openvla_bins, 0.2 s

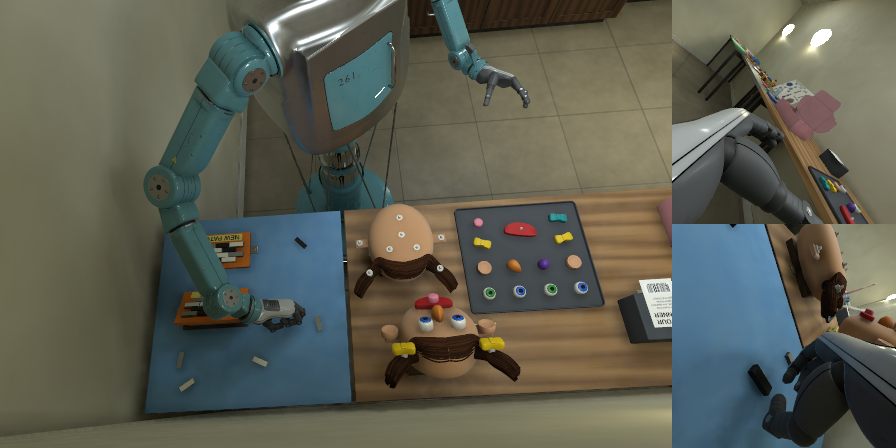R -123 267 1084, 18 70 69, 94 -32 8, 9, tips 18 30 107, 18 64 108, 6 43 74. L 506 -362 1239, 0 93 -38, -100 1 4, 96, tips 15 12 123, 21 -106 124, 4 -106 125. Base. Camera 1114, -6 -38 -92

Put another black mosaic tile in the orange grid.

128 129 136 128 128 128 23 128 128 128 128 128 128 128 128 128 128 128 128 128 128 128 255 128 128 128 128 128 128 128 128 128 128 128 128
